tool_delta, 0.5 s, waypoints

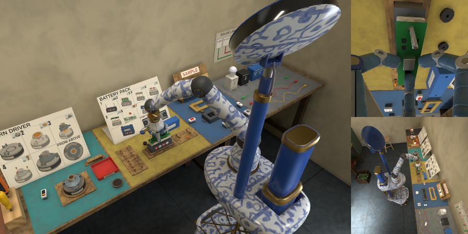R -99 1042 1135, 10 98 17, -17 -15 97, 30, tips 0 -24 132, 20 12 133, -20 11 132. Base. Camera 1138, 0 62 78, 100 0 0

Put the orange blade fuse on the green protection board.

R490509453499503500501t500500500i500500500m500500500 B500500500
